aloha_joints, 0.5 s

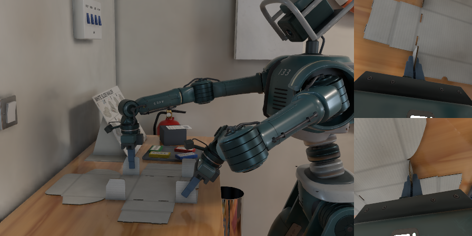R joints 80 9 -90 40 -93 84 -147, 606 -121 41, -6 1 -100, -4 -100 -1, 2. L joints 69 41 -100 129 -152 82 -86, 405 115 36, 56 -3 -83, -5 -100 1, 2. Torso joints 434. Base. Camera 387 1220 480, 4 -98 -19, -100 -5 1
[1.211, 0.717, -1.752, 2.258, -2.650, 1.439, -1.503, 0.02, 1.397, 0.164, -1.573, 0.703, -1.620, 1.463, -2.560, 0.02, 0.434, 0.000, 0.000, 0.000]

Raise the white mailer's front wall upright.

[1.265, 0.703, -1.690, 2.174, -2.385, 1.411, -1.614, 0.00, 1.405, 0.331, -1.615, 1.074, -1.748, 1.317, -2.332, 0.00, 0.434, 0.000, 0.000, 0.000]
